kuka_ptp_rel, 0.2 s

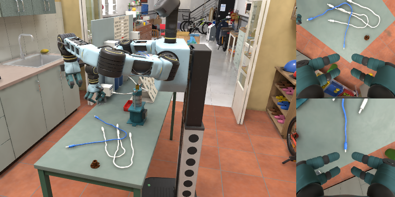R joints 87 27 -108 84 92 -70 6, 501 -103 113, -4 3 -100, 64 77 0, 22, tips 19 -19 109, 19 20 109, -19 19 109, -19 -20 109. L joints 107 45 -96 90 105 -97 -14, 502 209 333, -5 -2 -100, -51 86 0, 22, tips 19 19 109, 19 -19 109, -19 -20 109, -19 19 109. Torso joints 789. Base. Camera 113 1191 722, 4 -92 -40, -100 -5 3

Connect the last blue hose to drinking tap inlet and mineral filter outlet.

R: PTP_REL {A1 -0.68, A2 -0.32, A3 -0.15, A4 -0.78, A5 -0.25, A6 0.49, A7 0.66}
R: GRIP(22.7)
L: PTP_REL {A1 -0.31, A2 -1.17, A3 0.07, A4 -2.28, A5 -0.19, A6 -0.23, A7 -2.08}
